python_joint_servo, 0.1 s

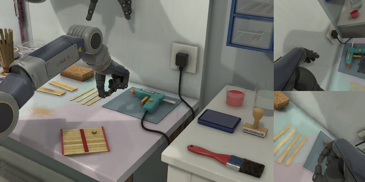R joints 12 4 -57 97 3 -62 1, 363 75 757, 0 0 -100, 71 71 0, 0, tips 18 34 106, 19 55 108, 6 44 66, -10 41 60, -21 40 54. L joints 66 55 -82 136 37 -98 51, 383 192 969, 0 0 -100, -100 0 0, 96, tips 15 12 123, 21 -106 124, 4 -106 125, -13 -107 122, -28 -104 102. Torso joints 578. Camera 239 -812 1199, 20 88 -43, 97 -22 1
right.servo_j([0.201, 0.078, -0.995, 1.686, 0.052, -1.079, 0.021])
right.gripper.move(0.000)
right.move_thumb(0.018, 0.034, 0.106)
right.move_index(0.019, 0.055, 0.108)
right.move_middle(0.006, 0.044, 0.066)
right.move_ring(-0.010, 0.041, 0.060)
right.move_little(-0.021, 0.040, 0.054)
left.servo_j([1.158, 0.964, -1.434, 2.370, 0.637, -1.709, 0.887])
left.gripper.move(0.096)
left.move_thumb(0.015, 0.012, 0.123)
left.move_index(0.021, -0.106, 0.124)
left.move_middle(0.004, -0.106, 0.125)
left.move_ring(-0.013, -0.107, 0.122)
left.move_little(-0.028, -0.104, 0.102)
torso.move(0.578)

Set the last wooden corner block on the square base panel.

right.servo_j([0.295, -0.158, -0.901, 1.829, 0.012, -1.096, -0.227])
right.move_thumb(0.018, 0.035, 0.105)
right.move_index(0.020, 0.052, 0.106)
